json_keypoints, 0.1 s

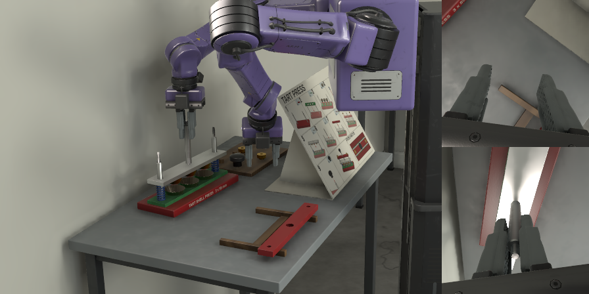R 498 -93 174, 0 -1 -100, -100 10 0, 15. L 300 2 133, 3 -42 -91, -100 -7 0, 54. Base. Camera 234 1738 723, 9 -95 -30, -100 -8 -4
{"right": {"points": [497.9, -92.6, 294.0, 515.8, -95.2, 174.1, 480.6, -91.8, 173.9]}, "left": {"points": [296.1, 53.1, 241.6, 263.0, -0.1, 132.7, 336.7, 4.8, 133.0]}, "base": [0.0, 0.0, 0.000]}

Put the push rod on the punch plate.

{"right": {"points": [498.2, -93.7, 293.8, 506.3, -99.8, 173.9, 490.4, -87.4, 173.8]}, "left": {"points": [295.8, 52.8, 241.8, 262.8, -0.4, 133.0, 336.5, 4.5, 133.3]}}
